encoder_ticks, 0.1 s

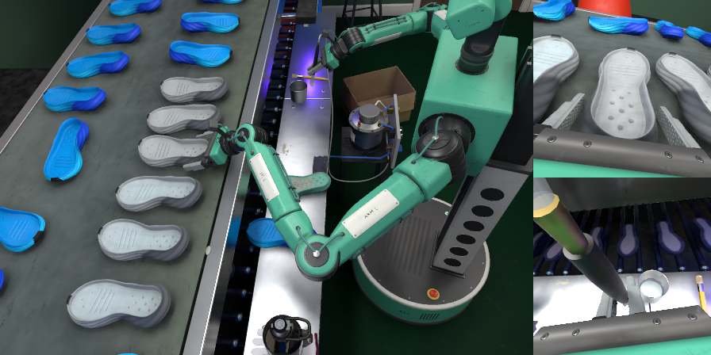R joints 36 66 -45 123 43 -49 34, 603 -284 902, 74 30 -60, 39 -92 2, 15. L joints 68 58 -59 107 26 -66 -119, 744 372 1059, 90 17 -40, 18 -98 0, 110. Torso joints 573. Base. Camera 151 981 1920, 32 -53 -78, -92 -38 -11
2459,2797,1540,3452,2535,1490,2436,15,2819,2703,1374,3266,2346,1293,692,110,573,0,0,2048

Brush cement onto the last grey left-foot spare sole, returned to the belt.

2460,2798,1540,3452,2535,1490,2435,0,2818,2697,1372,3251,2344,1302,688,70,573,0,0,2048
